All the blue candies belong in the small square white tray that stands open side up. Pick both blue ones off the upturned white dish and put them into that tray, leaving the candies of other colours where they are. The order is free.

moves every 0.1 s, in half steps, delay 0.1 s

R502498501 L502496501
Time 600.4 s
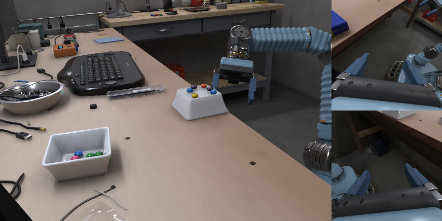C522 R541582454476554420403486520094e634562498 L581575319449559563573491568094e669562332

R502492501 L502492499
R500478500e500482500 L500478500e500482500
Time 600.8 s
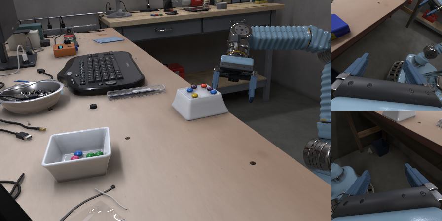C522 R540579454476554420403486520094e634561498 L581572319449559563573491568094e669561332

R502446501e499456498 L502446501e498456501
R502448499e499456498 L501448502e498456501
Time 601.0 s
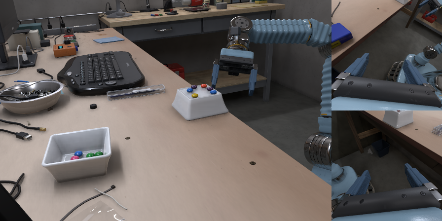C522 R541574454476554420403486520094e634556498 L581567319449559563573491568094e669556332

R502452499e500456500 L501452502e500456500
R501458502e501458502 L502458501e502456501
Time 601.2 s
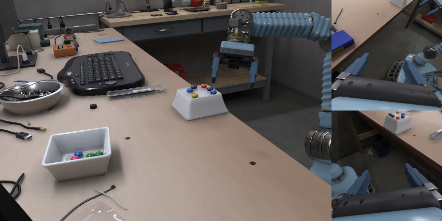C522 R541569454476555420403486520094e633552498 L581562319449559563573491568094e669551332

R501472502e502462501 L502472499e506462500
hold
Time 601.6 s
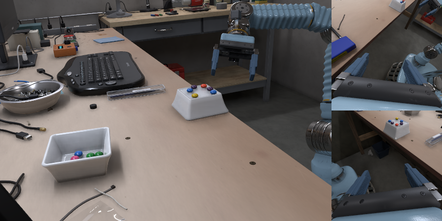C522 R540565454476554420403486520094e634544498 L581558319449559563573491568094e669544332

hold
hold
R492472486505502496493 L502496501
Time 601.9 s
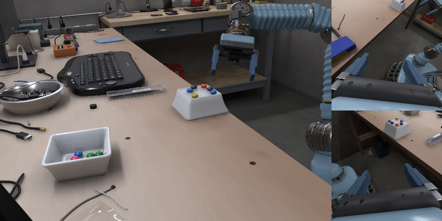C522 R540564454476554420403486520094e634545498 L581558319449559563573491568094e669544332

R477446471512504492475
R465436458517506489500
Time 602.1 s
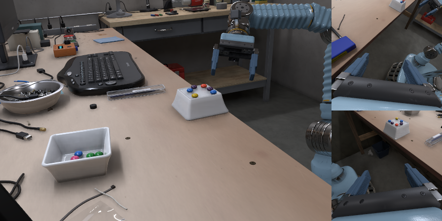C522 R540563453476556420403487520090e633544498 L581558319449559563573491568094e669544332

R456438450517506489476
R450444444517508489500
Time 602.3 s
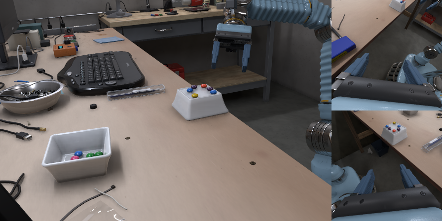C522 R536556449477562425403490521069e626542495 L581558319449559563573491568094e669544332

R445452439517508489479
R443462433517508489500
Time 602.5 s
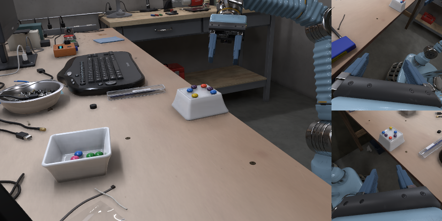C522 R531551444478568430403492523052e618541492 L581558319449559563573491568094e669544332

R442472430517508489482
R443482425518508491500
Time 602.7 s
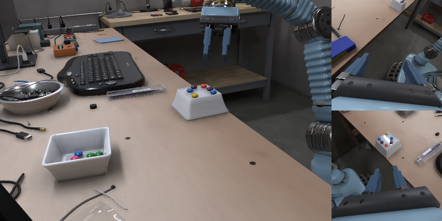C522 R525547437479573435403495525034e607541488 L581558319449559563573491568094e669544332

R446492422518508491500
R455502426516508491500
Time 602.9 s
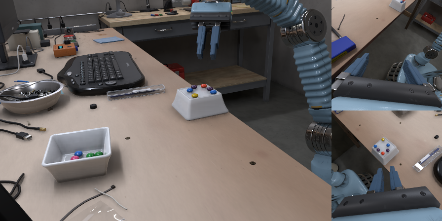C522 R519545429481578441404497528020e595542482 L581558319449559563573491568094e670544332

R469508438514508492500
R485506463
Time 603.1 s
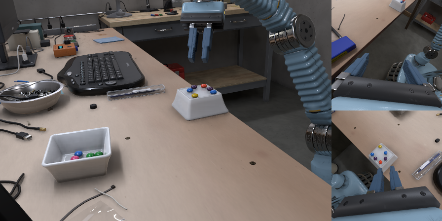C522 R513545421482582446405499530020e585544474 L581558319449559563573491568094e670544332

hold
hold
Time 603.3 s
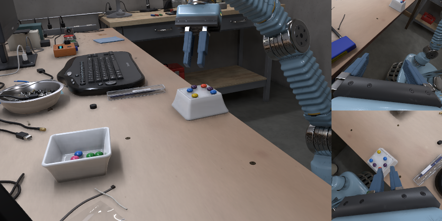C522 R511546416483585450405500532020e580545469 L581558319449559563573491568094e670544332

R501496502
hold
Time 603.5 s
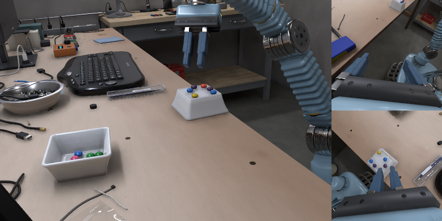C522 R511546416483585450405500532020e580545469 L581558319449559563573491568094e670544332

hold
hold
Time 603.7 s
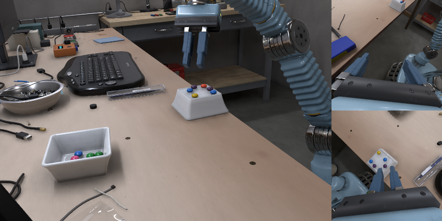C522 R511546416483585450405500532020e580545468 L581558319449559563573491568094e670544332

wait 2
R501494504
hold
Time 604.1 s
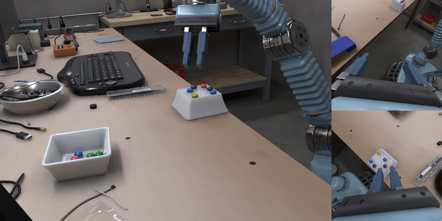C522 R511546416483585449405500532020e580545468 L581558319449559563573491568094e670544332

R503496503
hold
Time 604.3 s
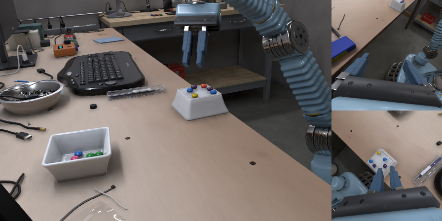C522 R511546417483585449405500532020e580546468 L581558319449559563573491568094e670544332

hold
R495504476
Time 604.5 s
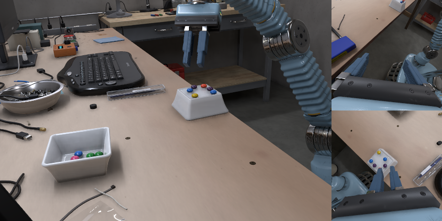C522 R511546417483585449405500532020e580545468 L581558319449559563573491568094e670544332

R488510451
R484520438502500499500
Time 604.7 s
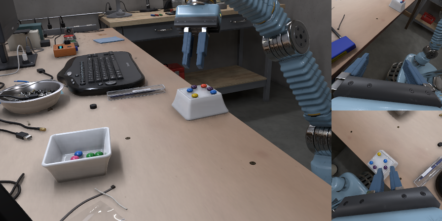C522 R511547413483585449405500532020e580546467 L581558319449559563573491568094e670544332

R486524446
R491528463
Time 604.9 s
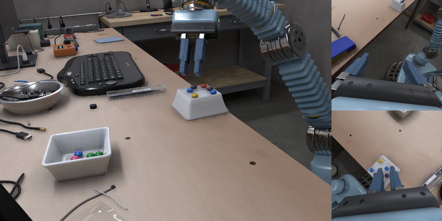C522 R509549407483585450405500532020e577547463 L581558319449559563573491568094e670544332

R497528484
R501520496
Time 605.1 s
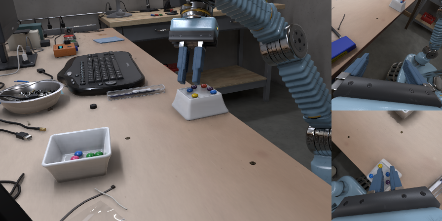C522 R508553403483585450405500532020e577547462 L581558319449559563573491568094e670544332

R500508500
R500502500
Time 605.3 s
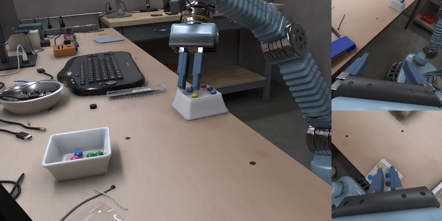C522 R508555403483585450405500532020e578547464 L581558319449559563573491568094e670544332

hold
hold
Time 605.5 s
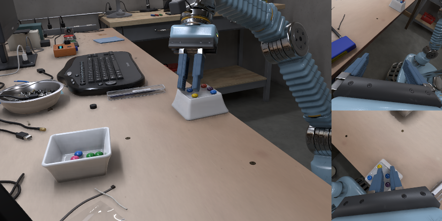C522 R507555403483585450405500532020e578546464 L581558319449559563573491568094e670544332

R502496501500500500496
hold
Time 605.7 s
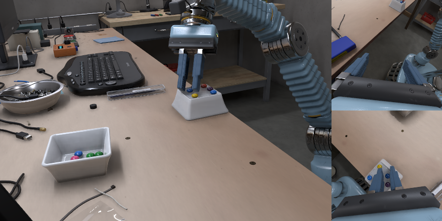C522 R508555403483585450405500532020e578546464 L581558319449559563573491568094e670544332

R501498502500500500496
R501498502
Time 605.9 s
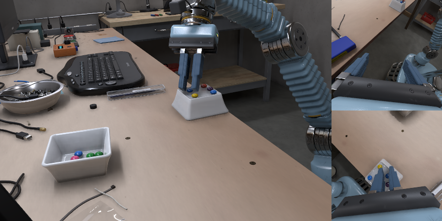C522 R508555403483585450405500532013e578546464 L581558319449559563573491568094e670544332

R501498502500500500496
hold
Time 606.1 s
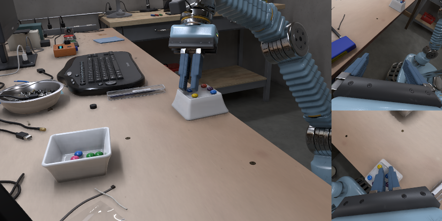C522 R508555403483585450405500532013e578547464 L581558319449559563573491568094e670544332

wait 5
R502500499
hold
hold
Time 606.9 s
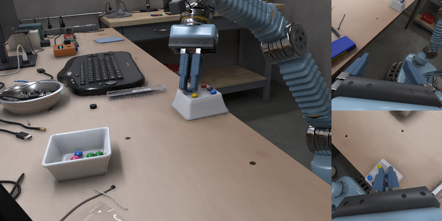C522 R508555403483585450405500532013e578547464 L581558319449559563573491568094e670544332

R503484503496502501500
R498470501492506502500
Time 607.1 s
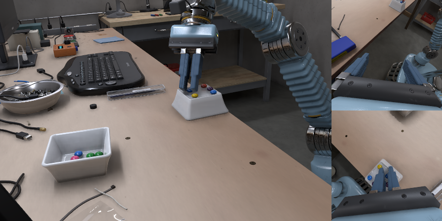C522 R508555403483585450405500532013e578546464 L581558319449559563573491568094e670544332

R482464482485512506500
R463472461479518508500
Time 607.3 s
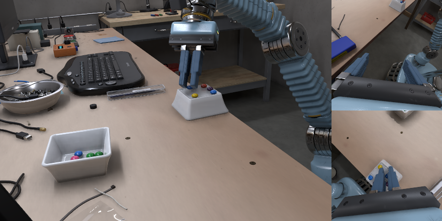C522 R507552403481584449406500534013e578546464 L581558319449559563573491568094e670544332

R451480446476524511500
R445484441473526514500
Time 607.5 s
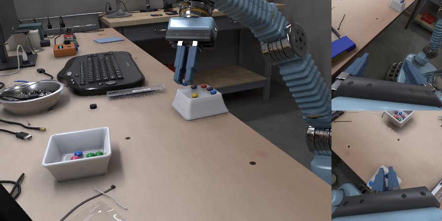C522 R504550399476580444408500540013e577547462 L581558319449559563573491568094e670544332

R443488440473526516500
R442492438473524516500
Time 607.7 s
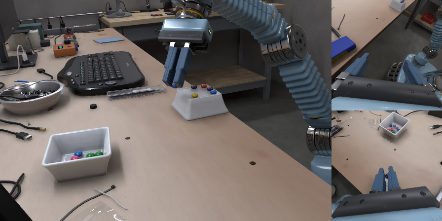C522 R498548392467573440412500548013e577547461 L581558319449559563573491568094e670544332

R439494435474524518500
R436496431475526520500
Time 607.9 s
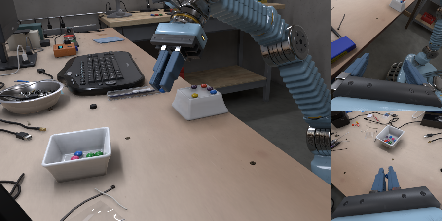C522 R492548386458566437417500555013e576548459 L581558319449559563573491568094e670544332

R435498429477526521500
R432498426479526521500
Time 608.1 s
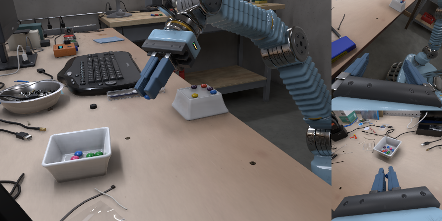C522 R485548379449557436422500563013e575548456 L581558319449559563573491568094e670544332

R429504423479524521500
R429506423481522520500
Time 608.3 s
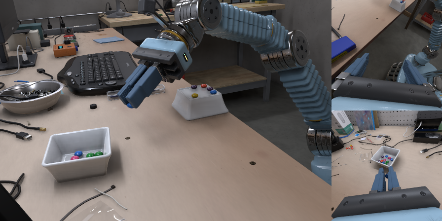C522 R478548371439549437428500569013e573550451 L581558319449559563573491568094e670544332

R438504433486518517500
R455500445491512511500
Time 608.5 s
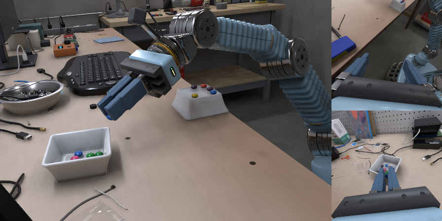C522 R470549363432541439434500575013e571554442 L581558319449559563573491568094e670544332

R475498472496506507500
R491498492
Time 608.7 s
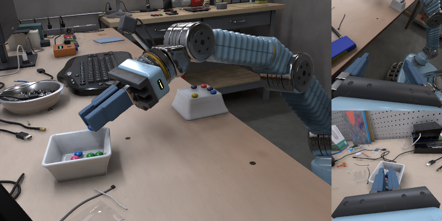C522 R465550356428536441437500578013e569559432 L581558319449559563573491568094e670544332

L501496504
hold
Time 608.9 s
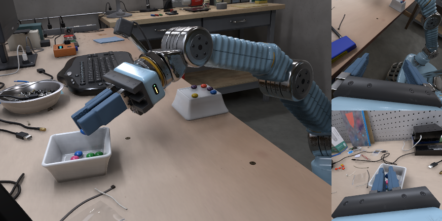C522 R464550355426535442438499578013e568560430 L581558319449559563573491568094e670544332

R501500502
R493512496498500501500
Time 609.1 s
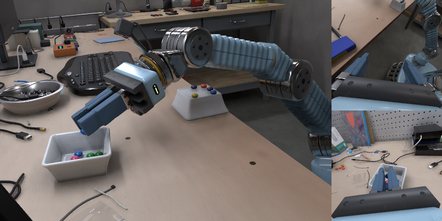C522 R464550355426535442438499578013e568560430 L581558319449559563573491568094e670544332

R484524488
R482530489
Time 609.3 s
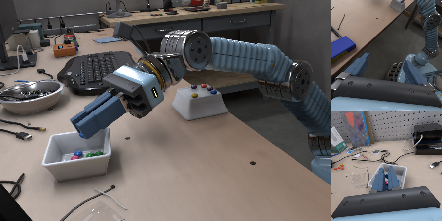C522 R463552354426534442438500578013e568561430 L581558319449559563573491568094e670544332

R490524495500500500510
R498512499500500500507
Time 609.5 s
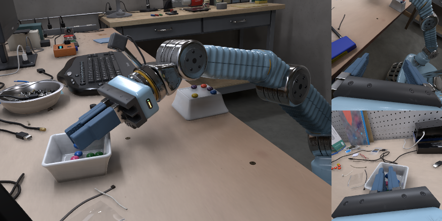C522 R461555352426534442438500578014e566563429 L581558319449559563573491568094e670544332

hold
hold
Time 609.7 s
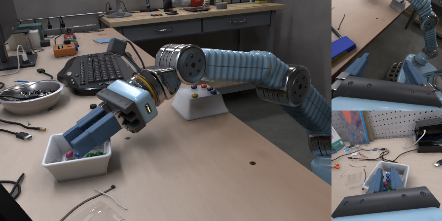C522 R460557352426534442438500578023e566563429 L581558319449559563573491568094e670544332

hold
hold
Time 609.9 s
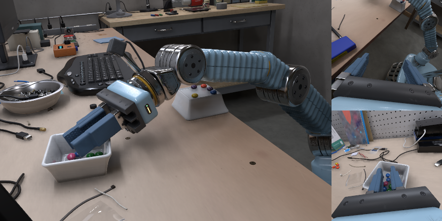C522 R460557352426534442438500578023e566563429 L581558319449559563573491568094e670544332

hold
hold
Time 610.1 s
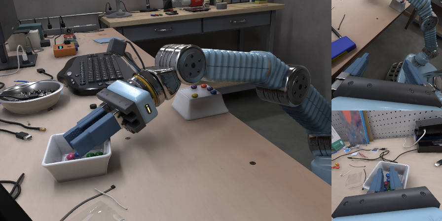C522 R460557352426534442438500578020e566563429 L581558319449559563573491568094e670544332

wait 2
R507478508
R518458518501496498500
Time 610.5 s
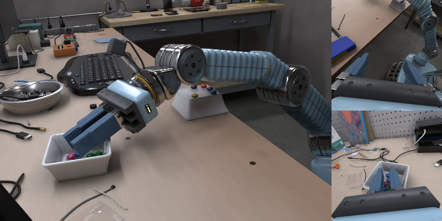C522 R460556352426534442438500578020e566563429 L581558319449559563573491568094e670544332

R542458536505490490500
R566470556514484483500
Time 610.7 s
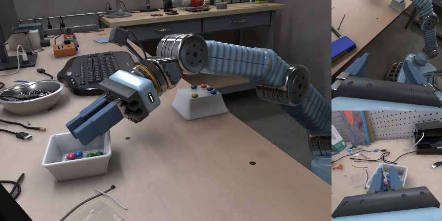C522 R463552354428536441436500577020e566563429 L581558319449559563573491568094e670544332

R582478567518480482500
R587486570520478482500
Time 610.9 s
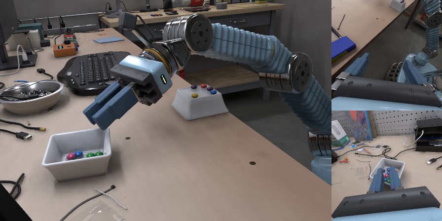C522 R470549360434544439432500573020e569558435 L581558319449559563573491568094e670544332

R588492572519478480500
R590494573521478479500
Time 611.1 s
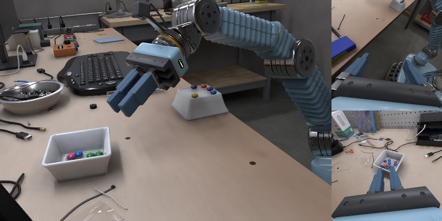C522 R479548367442551437426500568020e574552442 L581558319449559563573491568094e670544332

R588498574523478481500
R588500572526476482500
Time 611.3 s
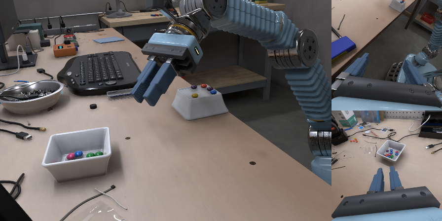C522 R488548375450560437421500562020e578548449 L581558319450559563573491568094e669544332

R587502570526476482500
R584504567526476482500
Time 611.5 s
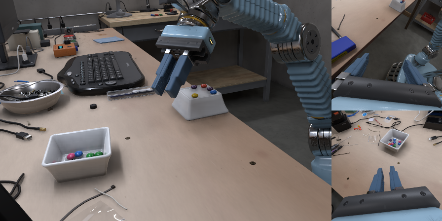C522 R497548382459568439416499555020e581545454 L581558319450559563573491568094e669544332

R579506564527476484500
R574508560527476486500
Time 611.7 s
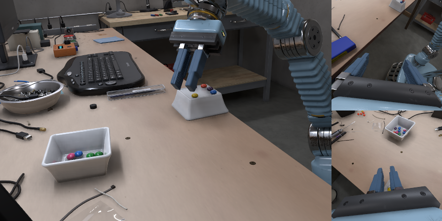C522 R506548389469575442412500548020e584543458 L581558319449559563573491568094e669544332

R565508552528476488500
R552508543526478488500
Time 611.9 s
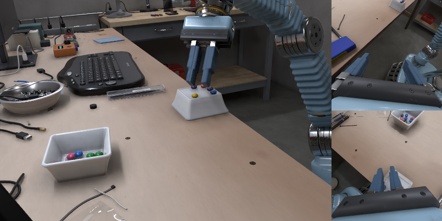C522 R513549395477581447408500540020e586542460 L581558319449559563573491568094e669544332

R530506524519486492500
R511502509
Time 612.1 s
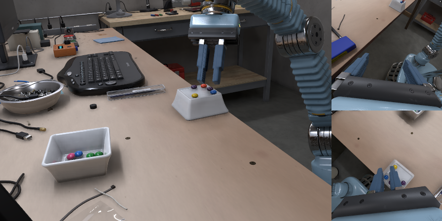C522 R518550398483586452406500533020e586542461 L581558319449559563573491568094e669544332

hold
hold
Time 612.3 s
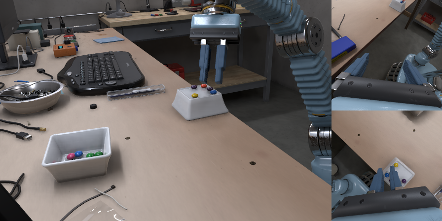C522 R519550399484587454405500532020e586543460 L581558319449559563573491568094e669544332

R504514501
R506528498
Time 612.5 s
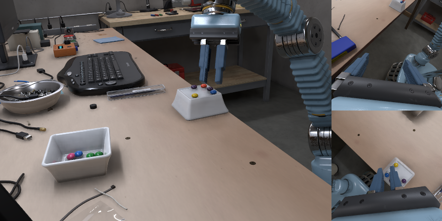C522 R519551399484587454405500532020e586543460 L581558319449559563573491568094e669544332

R504524499
R502510499
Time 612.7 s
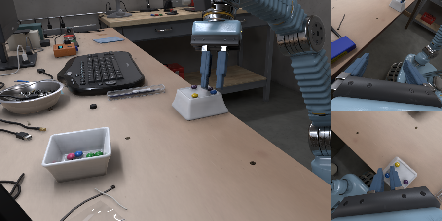C522 R519554398484588454405500532020e587542462 L581558319449559563573491568094e669544332

R501500502
hold
